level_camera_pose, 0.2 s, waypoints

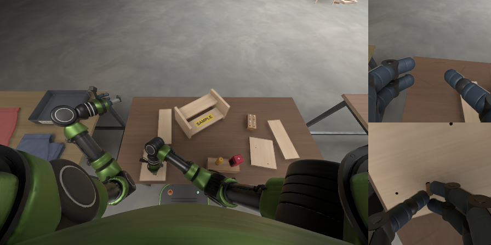R -161 850 170, -3 100 7, 18 -7 98, 0, tips 0 -9 146, 12 8 147, -12 4 146. L -368 530 453, 0 51 86, 100 0 0, 35, tips 0 27 146, 12 -26 147, -12 -26 147. Base. Head 0 60. Camera 909, 0 87 50, 100 0 0
R460712292497600507518493598000t500500500i500500500m500500500 L408633363500551586600500500035t500500500i500500500m500500500 B500500500 E500500

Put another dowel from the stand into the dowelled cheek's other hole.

R460713292t500503499i500494498 E499500
